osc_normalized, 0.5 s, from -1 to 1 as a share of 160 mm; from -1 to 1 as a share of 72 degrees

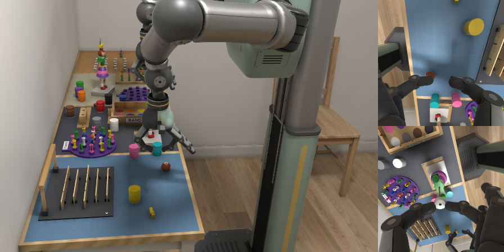R 381 -97 231, -3 3 -100, -96 26 4, 14, tips 0 -18 129, 23 78 145, 0 14 131, -23 79 145. L 379 167 112, 0 -1 -100, 100 -3 0, 24, tips 0 22 129, 23 -103 129, 0 -20 130, -23 -100 132. Base. Camera 479 1218 723, -16 -88 -44, -99 16 5

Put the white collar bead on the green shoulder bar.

[-0.003, -0.008, -0.051, 0.004, -0.009, 0.000, 1.00, 0.000, 0.000, 0.000, 0.000, 0.000, 0.000, 0.000, 0.000, 0.000, 0.000, 0.000, 0.000, 0.000, -0.003, 0.001, 0.000, 0.000, 0.000, 0.62, 0.000, 0.000, 0.000, 0.000, 0.000, 0.000, 0.000, 0.000, 0.000, 0.000, 0.000, 0.000, 0.000, 0.000, 0.000]
